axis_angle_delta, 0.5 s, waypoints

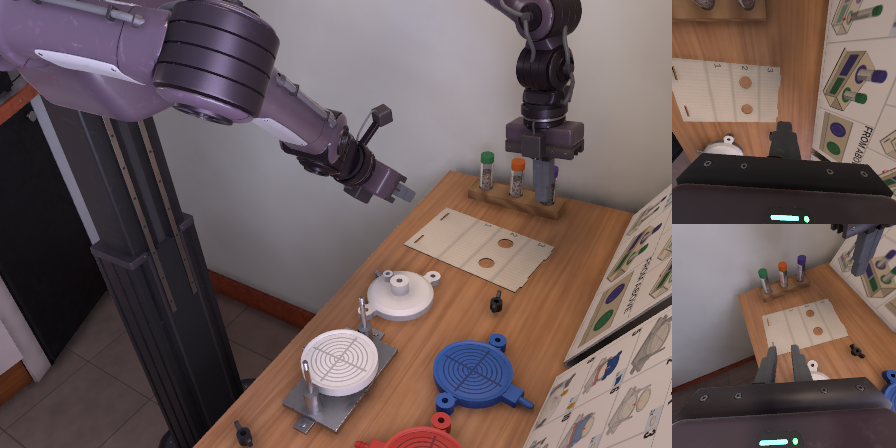R 329 219 171, 23 67 -71, 94 -35 -3, 20. L 539 322 159, 12 -13 -98, 98 -16 14, 0. Base. Camera 744 -539 737, -48 65 -58, 84 53 -11

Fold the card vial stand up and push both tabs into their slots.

right position: -0.1 0.7 -0.3; rotation: -0.02 -0.43 0.90 3.3
left position: 0.0 0.5 -0.1; rotation: 0.50 0.41 -0.76 1.1; gripper: 0.0
base: 0.0 0.0 0.0
